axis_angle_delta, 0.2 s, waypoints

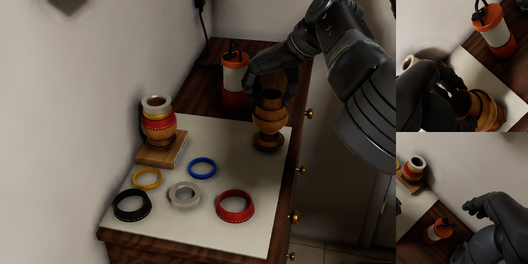R 404 -165 306, 0 0 -100, 100 0 0, 96, tips 15 -12 123, 21 106 124, 4 106 125, -13 107 122, -28 104 102. L 412 -32 126, 0 0 -100, -91 42 0, 40, tips 15 -19 124, 21 -73 125, 4 -73 125, -12 -67 122, -28 -69 109. Camera 466 739 622, 10 -79 -60, -99 -9 -5

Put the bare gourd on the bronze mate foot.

right position: 0.1 0.0 0.0
left position: -0.1 0.1 -1.5; rotation: -0.64 0.58 0.51 0.1; gripper: 2.5; thumb: 0.1 -1.9 -0.4; index: 0.0 1.3 -0.3; middle: 0.0 0.6 -0.2; ring: 0.0 0.0 0.0; little: 0.0 0.0 0.0
